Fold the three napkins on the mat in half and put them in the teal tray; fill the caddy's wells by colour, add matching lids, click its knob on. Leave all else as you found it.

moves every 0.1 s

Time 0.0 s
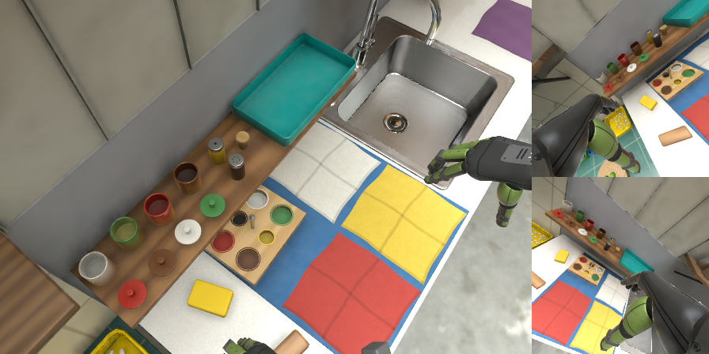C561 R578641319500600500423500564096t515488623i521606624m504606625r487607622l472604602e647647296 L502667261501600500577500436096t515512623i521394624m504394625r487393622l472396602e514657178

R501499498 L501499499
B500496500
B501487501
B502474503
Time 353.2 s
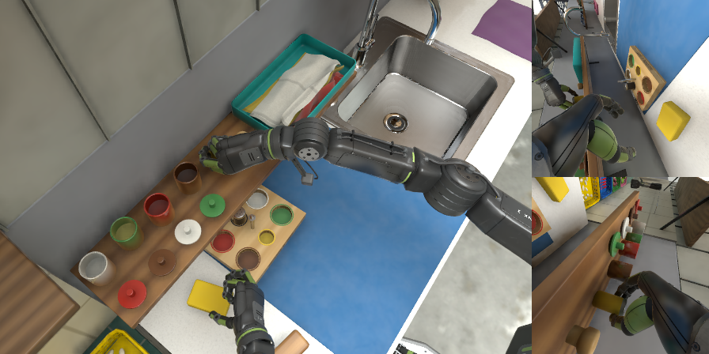C561 R476685371440547565426500432028t515525624i524569625m506568625r490543556l478542551e593674341 L480719299429562534457500410065t515493625i524414626m507414625r490460566l479461559e510669188

R505492498
R505491498
R506492497
R509493494
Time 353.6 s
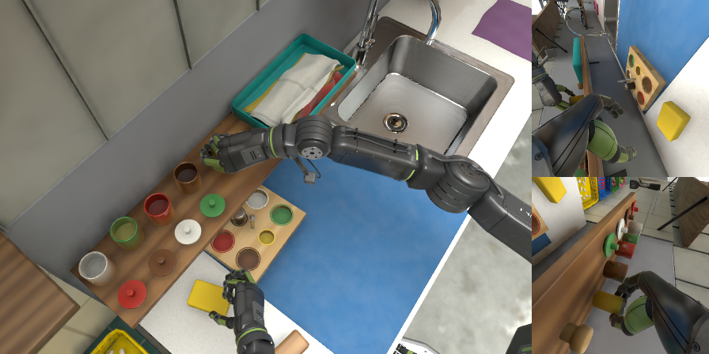C561 R477682370440547565426500432028t515525624i524569625m506568625r490543556l478542551e594673342 L480719299429562534457500410065t515493625i524414626m507414625r490460566l479461559e510669188

R513495490e512499513
R519496485e518498519
R524496481
R525497480500499500500
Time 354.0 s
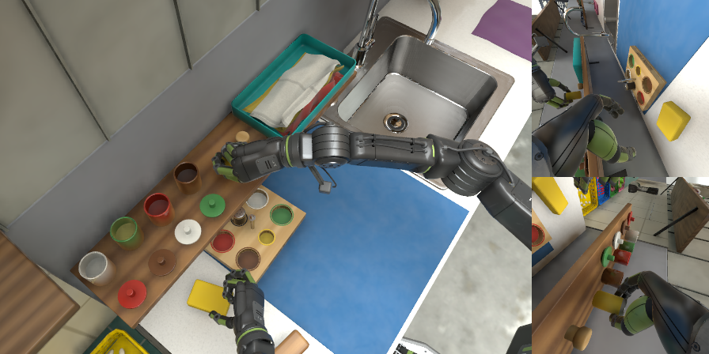C561 R483680364440547565426500432028t515525624i524569625m506568625r490543556l478542551e602673350 L480719299429562534457500410065t515493625i524414626m507414625r490460566l479461559e510669188

R525499479
R523500479
R522500480
R522500482
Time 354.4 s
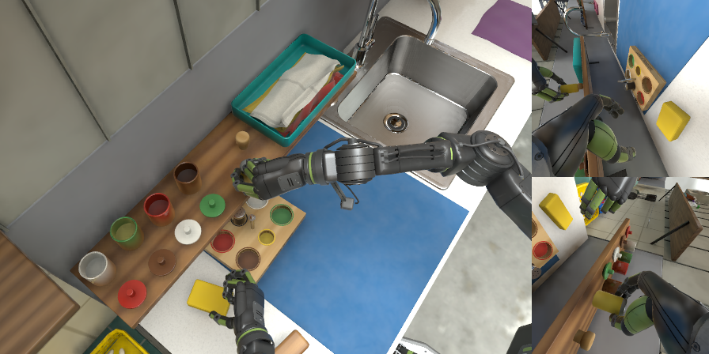C561 R494680354440547565427500432028t515525624i524569625m506568625r490543556l478542551e610674356 L480719299429562534457500410065t515493625i524414626m507414625r490460566l479461559e510669188

R522500482500499500500
R520501483
R517502486
R514506489
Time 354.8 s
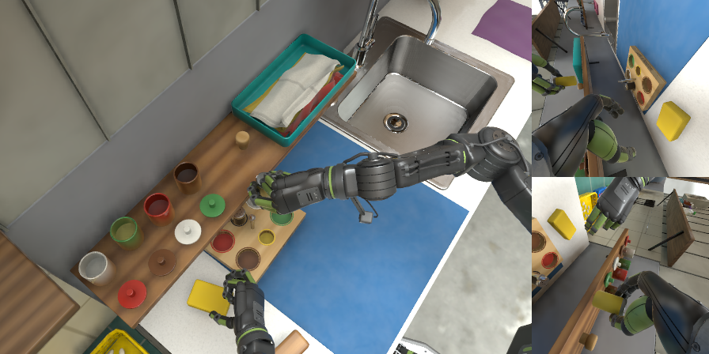C561 R501681347439546564428500431028t515525624i524569625m506568625r490543556l478542551e615675360 L480719299429562534457500410065t515493625i524414626m507414625r490460566l479461559e510669188

R511512490
R510518492t500514497
R509523493499499500500e505510503
R507526495e504513502
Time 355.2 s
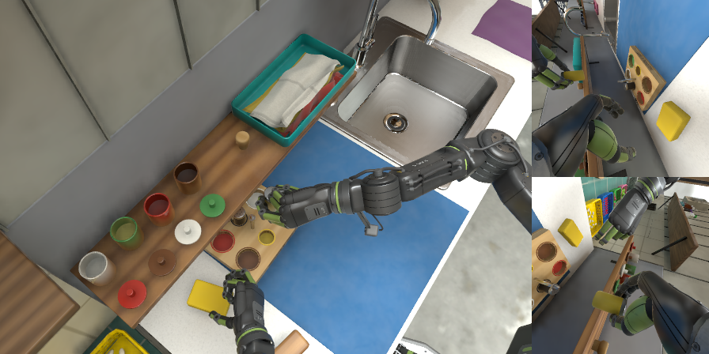C561 R505690343439547563428500431028t515525624i523569625m506568625r490543556l478542551e618680361 L480719299429562534457500410065t515493625i524414626m507414625r490460566l479461559e510669188

R505527497
R503528498500499500500
R501528499
R500530500
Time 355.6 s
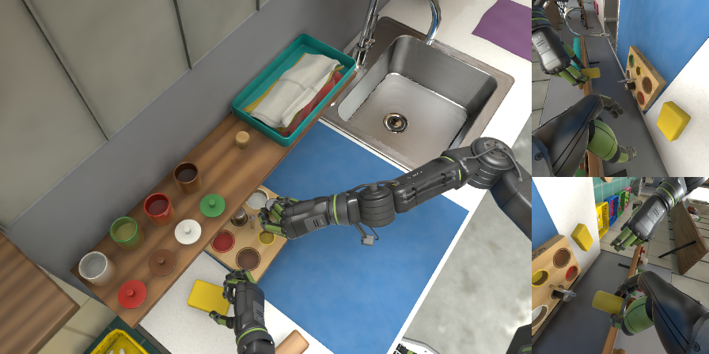C561 R506703343438547563429500430028t514525624i523569625m506568625r490543556l478542551e620688362 L480719299429562534457500410065t515493625i524414626m507414625r490460566l479461559e510669188

R501531500500499500500
R501531499
R501530500
R501528500500499500500
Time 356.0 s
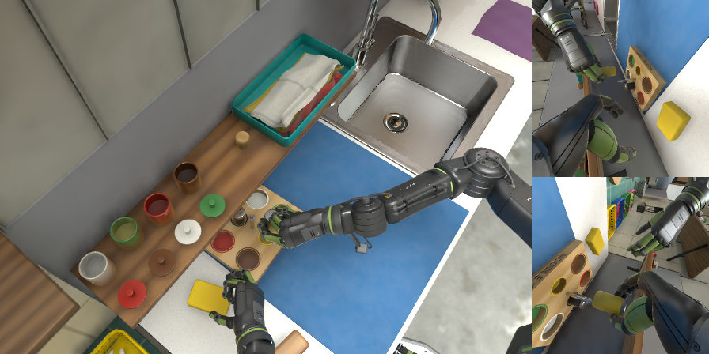C561 R506717343438547562429500429028t514525624i523569625m506568625r490543556l478542551e621696361 L480719299429562534457500410065t515493625i524414626m507414625r490460566l479461559e510669188

R501524500
R500521500
R500519500
R500517501
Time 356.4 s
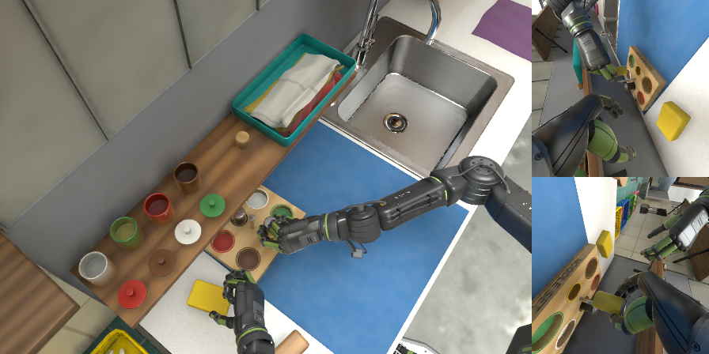C561 R505727343437547562430500429028t514525624i523569625m506568625r490543556l478542551e621702359 L480719299429562534457500410065t515493625i524414626m507414625r490460566l479461559e510669188

R500517502
R500516502
R500514502
R500512501
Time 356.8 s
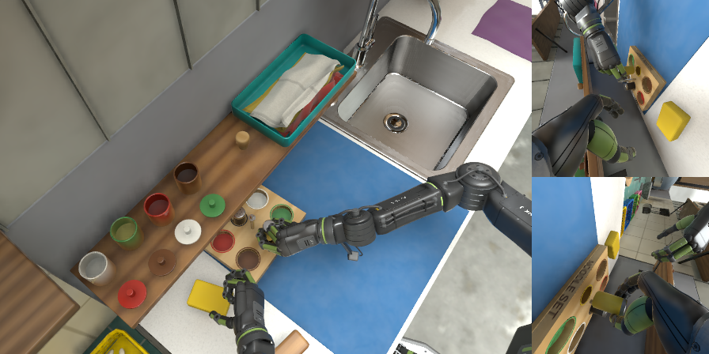C561 R504735344437547562430500429028t514525624i523569625m506568625r490543556l478542551e622707358 L480719299429562534457500410065t515493625i524414626m507414625r490460566l479461559e510669188

R500510501
R500507501
R501504500
Rt502514497
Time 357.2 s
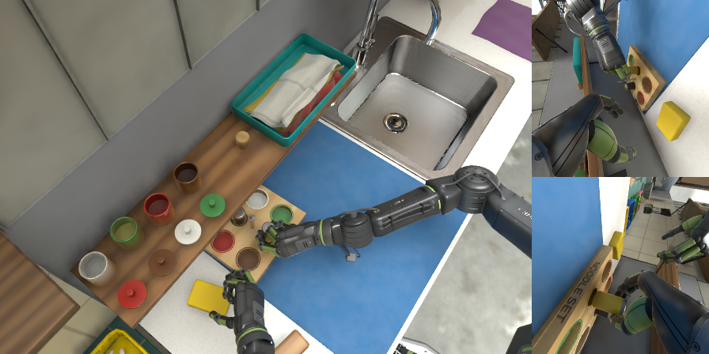C561 R504738344437547562430500429028t514525624i523569625m506568625r490543556l478542551e621709357 L480719299429562534457500410065t515493625i524414626m507414625r490460566l479461559e510669188

R501499500
hold
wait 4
R500498500
hold
